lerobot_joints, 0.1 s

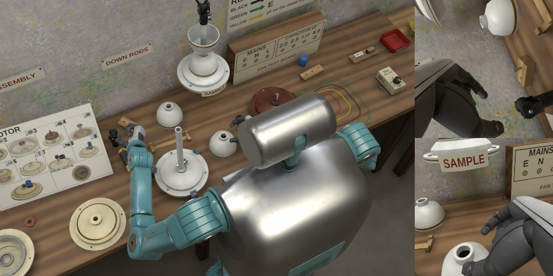R joints 9 34 -47 114 -14 -49 112, 436 -106 958, 36 63 -69, 87 -49 1, 33, tips 15 14 125, 15 80 126, 6 44 74. L joints 18 27 -24 93 4 -32 -39, 591 268 997, 73 46 -51, -56 83 -5, 27, tips 15 -18 125, 15 -76 125, 7 -43 74. Torso joints 454. Base. Camera -373 444 2452, 47 -26 -84, -46 -89 1
{"right_j1.pos": 9.1, "right_j2.pos": 34.4, "right_j3.pos": -46.8, "right_j4.pos": 113.8, "right_j5.pos": -13.5, "right_j6.pos": -49.5, "right_j7.pos": 112.3, "right_grip.pos": 34, "right_thumb_x.pos": 15.3, "right_thumb_y.pos": 13.7, "right_thumb_z.pos": 124.5, "right_index_x.pos": 15.5, "right_index_y.pos": 80.0, "right_index_z.pos": 125.6, "right_middle_x.pos": 6.0, "right_middle_y.pos": 43.6, "right_middle_z.pos": 74.0, "left_j1.pos": 18.0, "left_j2.pos": 26.8, "left_j3.pos": -24.3, "left_j4.pos": 92.6, "left_j5.pos": 4.1, "left_j6.pos": -31.6, "left_j7.pos": -39.3, "left_grip.pos": 28, "left_thumb_x.pos": 15.0, "left_thumb_y.pos": -18.0, "left_thumb_z.pos": 124.5, "left_index_x.pos": 15.3, "left_index_y.pos": -75.9, "left_index_z.pos": 125.4, "left_middle_x.pos": 6.6, "left_middle_y.pos": -43.4, "left_middle_z.pos": 73.6, "t1.pos": 454.3, "forward.pos": 0.0, "left.pos": 0.0, "turn_left.pos": 0.0}

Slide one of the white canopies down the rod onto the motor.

{"right_j1.pos": 9.0, "right_j2.pos": 34.4, "right_j3.pos": -46.8, "right_j4.pos": 113.8, "right_j5.pos": -13.5, "right_j6.pos": -49.5, "right_j7.pos": 112.3, "right_grip.pos": 34, "right_thumb_x.pos": 15.5, "right_thumb_y.pos": 13.6, "right_thumb_z.pos": 124.5, "right_index_x.pos": 15.5, "right_index_y.pos": 80.2, "right_index_z.pos": 125.6, "right_middle_x.pos": 6.0, "right_middle_y.pos": 43.8, "right_middle_z.pos": 74.5, "left_j1.pos": 18.8, "left_j2.pos": 26.5, "left_j3.pos": -25.3, "left_j4.pos": 90.4, "left_j5.pos": 0.2, "left_j6.pos": -29.0, "left_j7.pos": -41.6, "left_grip.pos": 28, "left_thumb_x.pos": 15.7, "left_thumb_y.pos": -17.6, "left_thumb_z.pos": 124.5, "left_index_x.pos": 15.3, "left_index_y.pos": -75.3, "left_index_z.pos": 125.4, "left_middle_x.pos": 6.6, "left_middle_y.pos": -43.5, "left_middle_z.pos": 73.5, "t1.pos": 454.3, "forward.pos": 0.0, "left.pos": 0.1, "turn_left.pos": 0.0}
